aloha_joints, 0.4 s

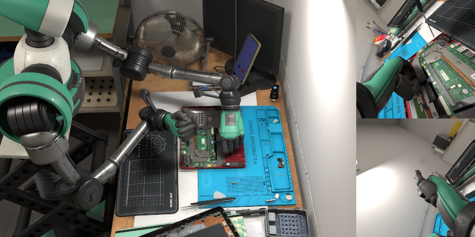R joints 19 7 -54 98 81 93 -7, 486 -74 221, 95 -3 32, -10 -98 18, 0, tips 54 100 77, 23 46 56, 5 45 53, -13 42 46, -29 41 43. L joints 53 4 -34 57 60 -81 -68, 555 -10 10, 0 1 -100, 6 100 1, 1, tips 18 -35 106, 18 -59 108, 7 -43 74, -10 -40 65, -21 -39 59. Torso joints 226. Base. Camera 439 -1183 1246, -2 73 -68, 100 -3 -6
[0.932, 0.064, -0.595, 0.997, 1.039, -1.419, -1.195, 0.01, 0.018, -0.035, 0.106, 0.018, -0.059, 0.108, 0.007, -0.043, 0.074, -0.010, -0.040, 0.065, -0.021, -0.039, 0.059, 0.328, 0.123, -0.938, 1.705, 1.407, 1.620, -0.125, 0.00, 0.054, 0.100, 0.077, 0.023, 0.046, 0.056, 0.005, 0.045, 0.053, -0.013, 0.042, 0.046, -0.029, 0.041, 0.043, 0.226, 0.000, 0.000, 0.000]

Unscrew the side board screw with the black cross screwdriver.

[0.931, 0.061, -0.599, 0.982, 1.035, -1.413, -1.201, 0.03, 0.018, -0.035, 0.106, 0.017, -0.062, 0.111, 0.006, -0.044, 0.075, -0.010, -0.040, 0.066, -0.021, -0.038, 0.059, 0.348, 0.112, -0.933, 1.681, 1.423, 1.593, -0.112, 0.00, 0.055, 0.100, 0.077, 0.023, 0.048, 0.055, 0.005, 0.047, 0.052, -0.013, 0.044, 0.046, -0.029, 0.042, 0.043, 0.226, 0.000, 0.000, 0.000]
